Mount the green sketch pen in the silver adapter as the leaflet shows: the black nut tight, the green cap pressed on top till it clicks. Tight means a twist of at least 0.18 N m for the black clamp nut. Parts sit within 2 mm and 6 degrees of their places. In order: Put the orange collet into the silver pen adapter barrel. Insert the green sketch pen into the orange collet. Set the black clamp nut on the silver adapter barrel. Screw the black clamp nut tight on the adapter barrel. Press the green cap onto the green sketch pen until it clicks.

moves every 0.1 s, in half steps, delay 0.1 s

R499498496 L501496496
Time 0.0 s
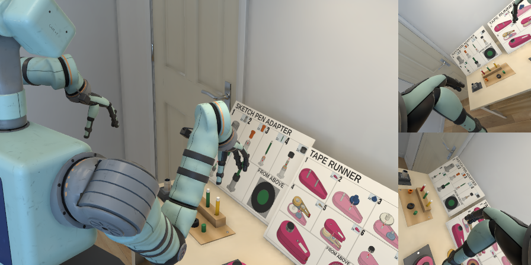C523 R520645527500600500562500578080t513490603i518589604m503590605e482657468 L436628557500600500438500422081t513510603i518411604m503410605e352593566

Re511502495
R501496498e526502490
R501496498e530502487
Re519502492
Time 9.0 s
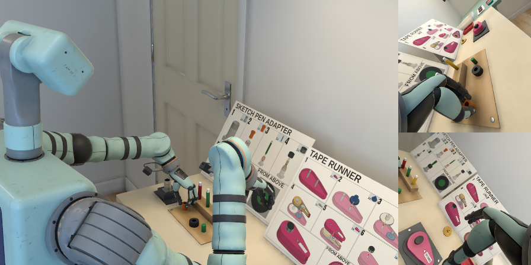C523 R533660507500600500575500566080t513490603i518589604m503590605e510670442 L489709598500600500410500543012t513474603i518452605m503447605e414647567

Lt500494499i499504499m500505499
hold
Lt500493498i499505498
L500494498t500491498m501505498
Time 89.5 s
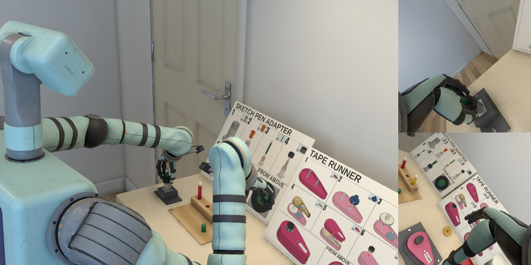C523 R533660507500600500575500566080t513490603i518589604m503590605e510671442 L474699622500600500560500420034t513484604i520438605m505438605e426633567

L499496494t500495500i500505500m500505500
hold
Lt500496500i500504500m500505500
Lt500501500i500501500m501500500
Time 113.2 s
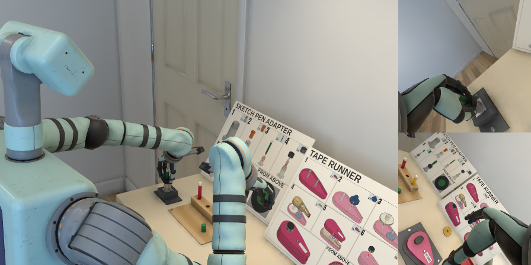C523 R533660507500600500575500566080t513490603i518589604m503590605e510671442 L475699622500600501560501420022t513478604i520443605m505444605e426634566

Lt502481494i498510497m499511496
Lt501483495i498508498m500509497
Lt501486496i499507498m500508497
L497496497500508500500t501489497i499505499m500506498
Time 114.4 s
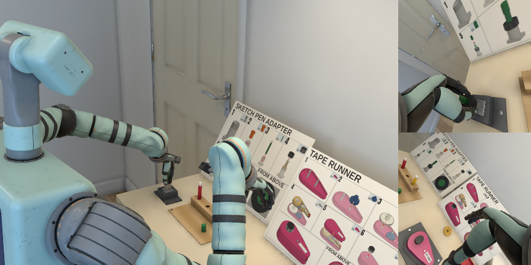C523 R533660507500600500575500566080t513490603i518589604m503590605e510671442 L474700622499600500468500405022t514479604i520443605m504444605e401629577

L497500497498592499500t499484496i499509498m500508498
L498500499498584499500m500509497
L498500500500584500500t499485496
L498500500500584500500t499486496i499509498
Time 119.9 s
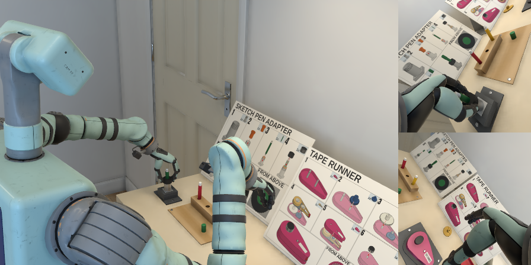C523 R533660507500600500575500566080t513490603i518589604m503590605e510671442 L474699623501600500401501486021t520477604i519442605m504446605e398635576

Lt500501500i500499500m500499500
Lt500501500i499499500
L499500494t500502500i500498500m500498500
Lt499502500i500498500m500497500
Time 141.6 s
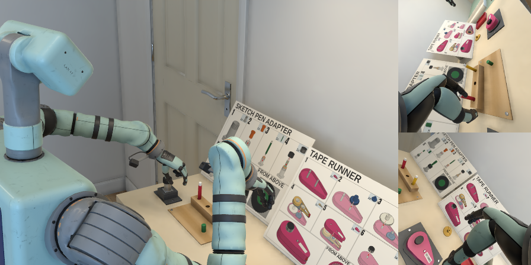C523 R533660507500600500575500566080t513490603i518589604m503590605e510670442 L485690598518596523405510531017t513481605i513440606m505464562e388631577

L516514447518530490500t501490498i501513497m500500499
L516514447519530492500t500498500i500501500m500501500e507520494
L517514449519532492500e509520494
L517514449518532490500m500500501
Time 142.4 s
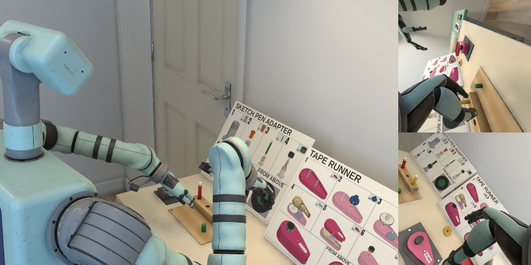C523 R533660507500600500575500566080t513490603i518589604m503590605e510670442 L493698576545583534432507573015t513480605i513442606m505464563e389641574

L516518453517530492500
L517520459515526492500
L518522473509516494500
L515522486
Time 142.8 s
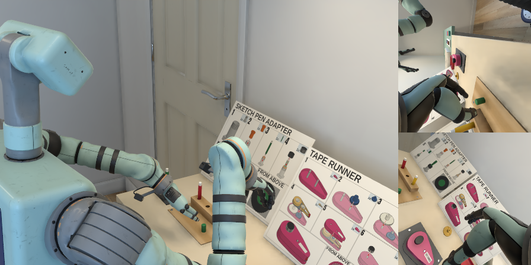C523 R533660507500600500575500566080t513490603i518589604m503590605e510670442 L497702567557575533450501586015t513480605i513441606m505464563e392647572

L509514494
hold
hold
L497496497
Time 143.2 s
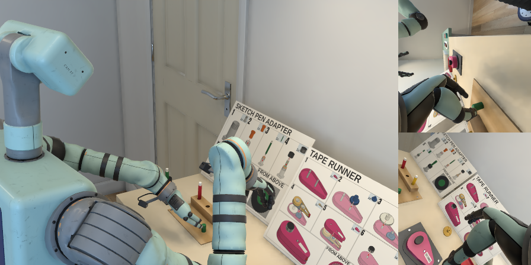C523 R533660507500600500575500566080t513490603i518589604m503590605e510670442 L499706565559574532452500588015t513480605i513441606m505464563e394651570

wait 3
L500496498
hold
L500496500
hold
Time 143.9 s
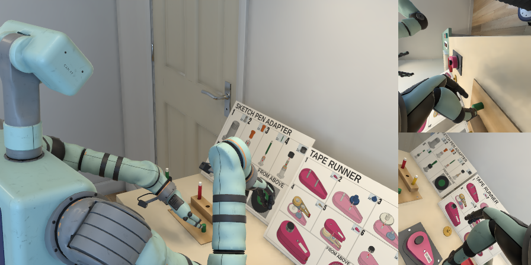C523 R533660507500600500575500566080t513490603i518589604m503590605e510670442 L499706565559574532452500588015t513480605i513441606m505464563e394651570

hold
hold
L507504503
L514512507
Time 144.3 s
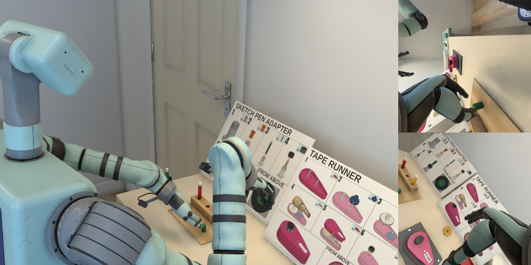C523 R533660507500600500575500566080t513490603i518589604m503590605e510670442 L499706566559574532452500588015t513480605i513441606m505464563e394651570

L516514507
L514512505
L512512506
L509510504
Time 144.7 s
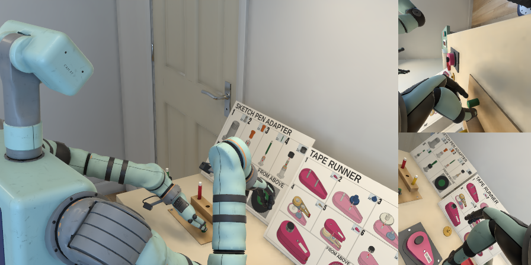C523 R533660507500600500575500566080t513490603i518589604m503590605e510670442 L503710568559574532452500588015t513480605i513441606m505464563e398654568

L504504501
hold
hold
Lt500497500i500503500
Lt500494500i500506500
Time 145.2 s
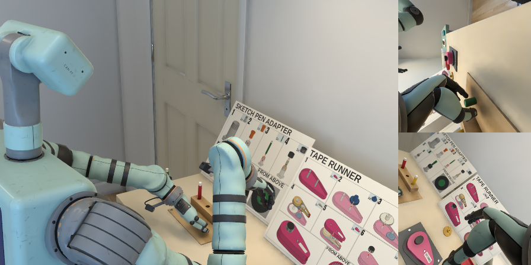C523 R533660507500600500575500566080t513490603i518589604m503590605e510670442 L504711568559574532452500588015t513480605i513442606m505464563e400655567

hold
Lt500495500i500506500
Lt500496500i500506500
Lt500496500i501506500
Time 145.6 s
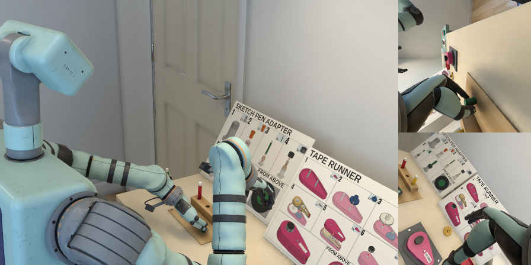C523 R533660507500600500575500566080t513490603i518589604m503590605e510670442 L504711568559574532452500588006t513474605i513448606m505464563e400655567

Lt500499499i500503499
Lt500495498i501506497m500500499
Lt501493498i501507497m500500497
Lt501492498
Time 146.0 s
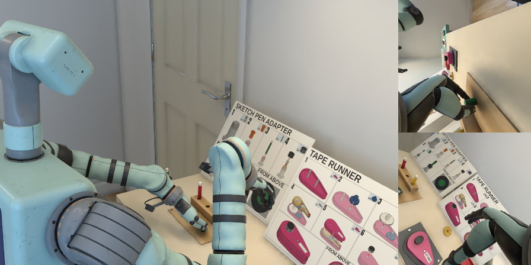C523 R533660507500600500575500566080t513490603i518589604m503590605e510670442 L504711568559574532452500588004t513474604i513451605m505463562e400655567

Lm500500497
Lm500500497
hold
L500494498
L500482498502498501500m500500497
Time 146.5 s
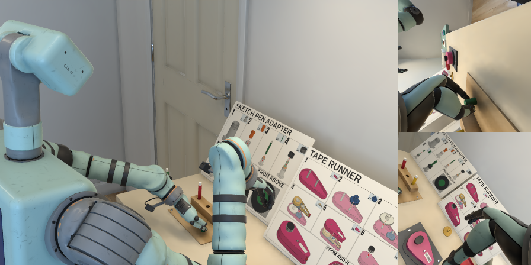C523 R533660507500600500575500566080t513490603i518589604m503590605e510670442 L504711568559574532452500588004t513473604i513451605m505463558e400655567

L497468503502496501500
L486462520500492500500
L475460541500488498500e476470520
L463458562500484500500
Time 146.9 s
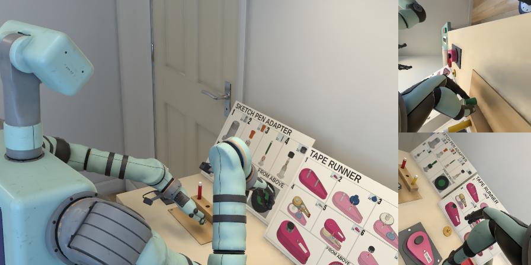C523 R533660507500600500575500566080t513490603i518589604m503590605e510670442 L502705572557574536448499585004t513473604i513451605m505463555e398651569

L456456574500482500500
L453454579500482500500
L453454581500480500500
L453456581500480500500
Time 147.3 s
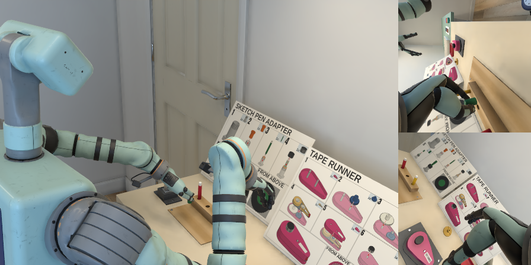C523 R533660507500600500575500566080t513490603i518589604m503590605e510670442 L492696589552574543437500577004t513473604i513451605m505463555e389643573

L453456581500480500500
L453454581500480500500e473470508
L455454580500480500500e479470507
L458460576500482500500e482476504
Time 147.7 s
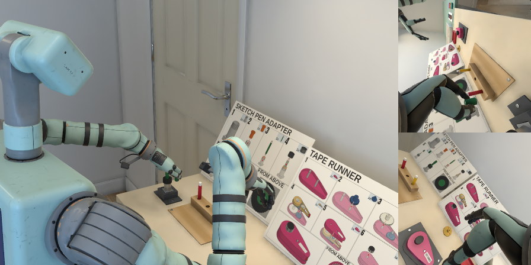C523 R533660507500600500575500566080t513490603i518589604m503590605e510670442 L482687607545574550426500567004t513473604i513451605m505463555e381637575

L462466566502484500500
L472484546502490500500
L483500524500494500500
L494504510
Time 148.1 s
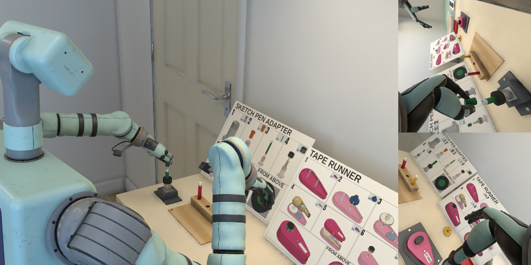C523 R533660507500600500575500566080t513490603i518589604m503590605e510671442 L474682620540574554419500559004t513473604i513451605m505463555e378633576

hold
L499496496502500500500
hold
hold
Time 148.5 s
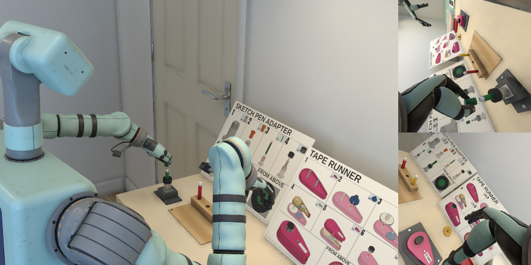C523 R533660507500600500575500566080t513490603i518589604m503590605e510671442 L474683621540574554419500559004t513473604i513451605m505463555e378634576

hold
hold
L501504498500500498500
L502512500499500496500
L502510500
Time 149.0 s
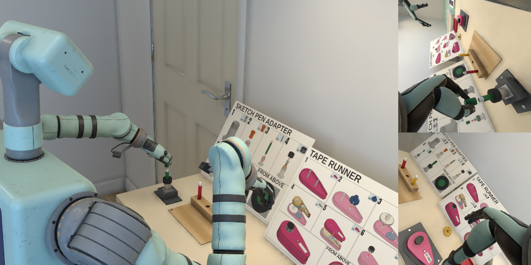C523 R533660507500600500575500566080t513490603i518589604m503590605e510671442 L474684621540574554419501559004t513473604i513451605m505463555e378635576

L501504498
L499502496
L499502496
hold
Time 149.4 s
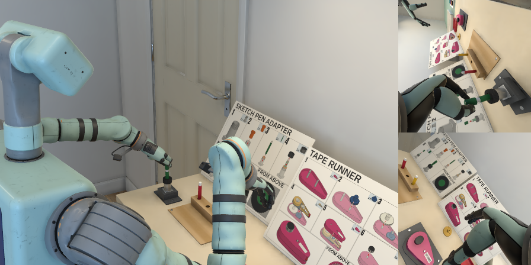C523 R533660507500600500575500566080t513490603i518589604m503590605e510671442 L474686622541574554419502559004t513473604i513451605m505463555e378637575

hold
hold
L500504498
L499508496t501494499i501504499m500500499
L499504496t500498500i500501500
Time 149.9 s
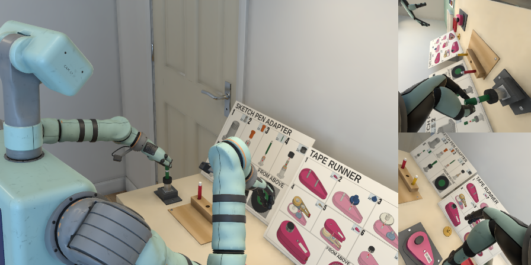C523 R533660507500600500575500566080t513490603i518589604m503590605e510671442 L474687622541574554419502559004t513473604i513451605m505463555e379638575

Lt500501500i500499500m500500501
Lt500502500m500500501
Lt500502500i500499500
Lt500503500i499498500
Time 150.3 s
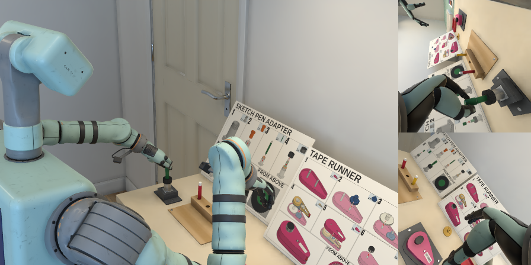C523 R533660507500600500575500566080t513490603i518589604m503590605e510671442 L474688622541574554419502559006t513475605i513449605m505463555e379638575

Lt500504500i499496500
Lt500503500i499495500m500500501
Li500496500m500500502
hold
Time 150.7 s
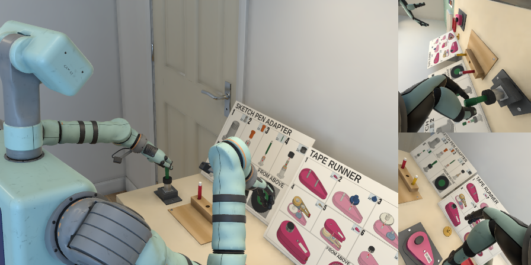C523 R533660507500600500575500566080t513490603i518589604m503590605e510671442 L474688622541574554419502559011t512478605i513446605m505463556e379638575

Lm500500502
Li500499500m500500502
L501496498498500500500
L501492498489496507500m500500502
L502486500478490511500
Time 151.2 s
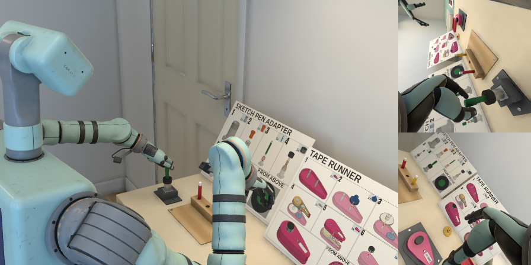C523 R533660507500600500575500566080t513490603i518589604m503590605e510671442 L474688622541574553419502559013t512479605i513443605m505463559e379638575

L502484500473486515500m500500502
L502484500471486517500m500500502
L502484500471488517500
L502484500473488515500t500496500i500503500m500500502
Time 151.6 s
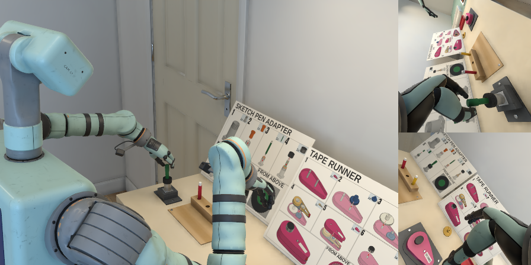C523 R533660507500600500575500566080t513490603i518589604m503590605e510671442 L474686622528587541414504551013t512479605i513443605m506463561e385634577

L502486500473486517500t500494500i500505500
L502486501471486517500i500505500
L504486499471488515500t500495500i500506500
L502486500473488517500t500495500i500506500
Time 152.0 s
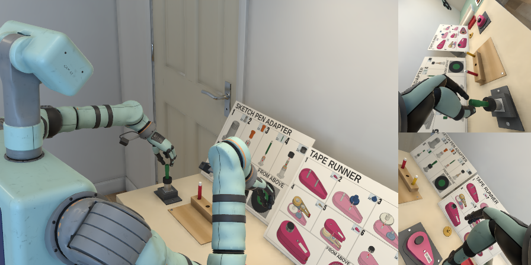C523 R533660507500600500575500566080t513490603i518589604m503590605e510671442 L475684622514596523409504541006t512474605i513447606m506464563e394630577

L502486501473488517500t500495500i501505500
L502486501475488514500t501495499i501505499m500500499
L500492500486492509500t500498500i500502500m499500500
L499496496
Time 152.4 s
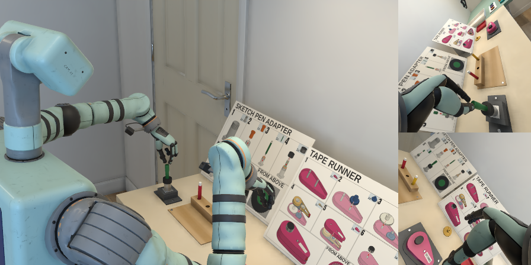C523 R533660507500600500575500566080t513490603i518589604m503590605e510671442 L475682622502600502405501532000t513469605i514453606m506463562e407628575

hold
L497496495500500500500
hold
hold
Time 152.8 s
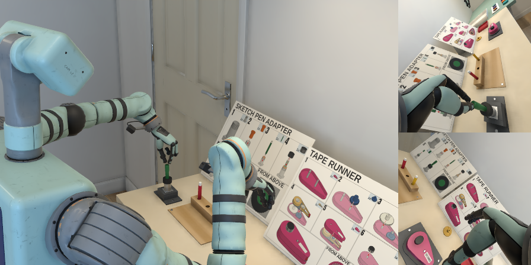C523 R533660507500600500575500566080t513490603i518589604m503590605e510671442 L475682622500600500405500531000t513468605i513453606m505464562e409628575

hold
L499494496
L499496496
L499500494
L497504495
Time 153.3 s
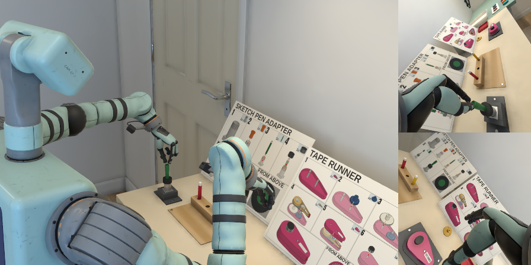C523 R533660507500600500575500566080t513490603i518589604m503590605e510671442 L475682622500600500405500531000t513468605i513453606m505464562e410628575

L497506497
L499506496
L499504494
L499508494
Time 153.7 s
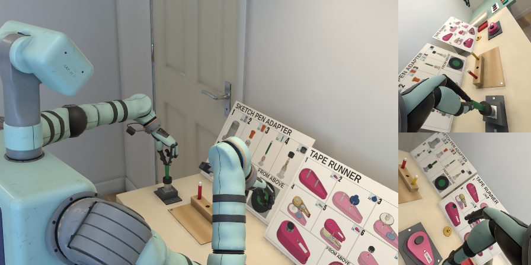C523 R533660507500600500575500566080t513490603i518589604m503590605e510671442 L475684622500600500405500531000t513468605i513453606m505464562e411629574

L499510496
L499512496i500500499
hold
hold
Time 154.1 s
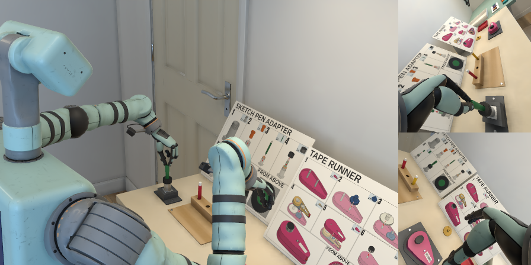C523 R532660507500600500575500566080t513490603i518589604m503590605e510671442 L475684622500600500405500531000t512468605i514454606m505463562e412629574

hold
hold
L497492497t501507499i499493500
L493474496t501515499i499485500
L481456490t501521499i499480500
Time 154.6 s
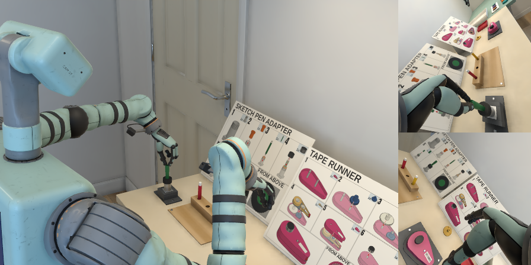C523 R533660507500600500575500566080t513490603i518589604m503590605e510671442 L475684622500600500405500531000t512469604i513452605m505463563e411629574

L465442482t500519500i500482500
L449432473t500517500i500484500
L442430470e414458512
L451444476m501500500
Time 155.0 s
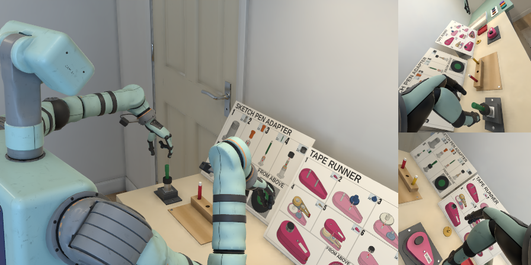C523 R533660507500600500575500566080t513490603i518589604m503590605e510671442 L468673620500600501405500531032t513491604i513430605m505463563e395624578

L469462483
L486480491
hold
hold
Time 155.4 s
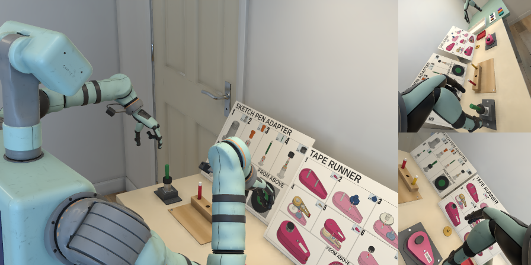C523 R533660507500600500575500566080t513490603i518589604m503590605e510671442 L461665616500600501405500531041t513497604i513425605m505463563e384618579

hold
hold
hold
L499496496
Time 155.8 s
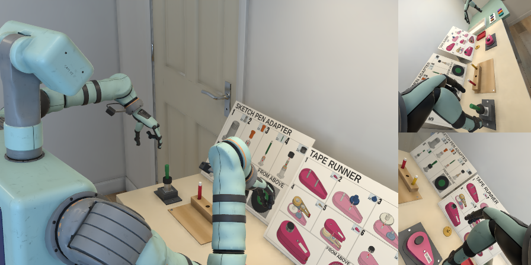C523 R533660507500600500575500566080t513490603i518589604m503590605e510671442 L461665616500600500405500531041t513497604i513425605m506463563e384618579

hold
hold
hold
hold
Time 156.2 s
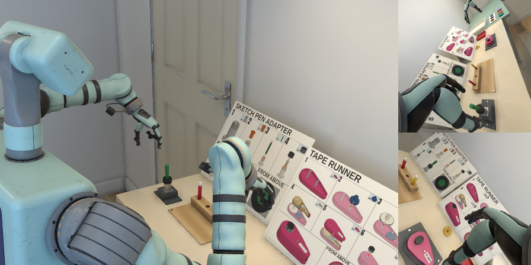C523 R533660507500600500575500566080t513490603i518589604m503590605e510671442 L461665616500600500405500531041t513497604i513425605m506463563e384618579

hold
hold
hold
hold
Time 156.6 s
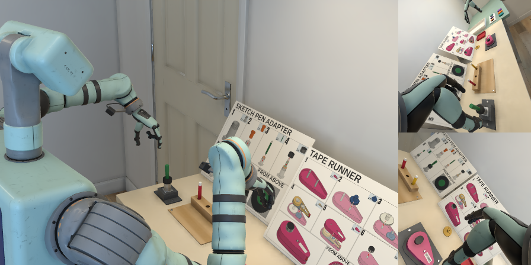C523 R533660507500600500575500566080t513490603i518589604m503590605e510671442 L461665616500600500405500531041t513497604i513425605m506463563e384618579

done
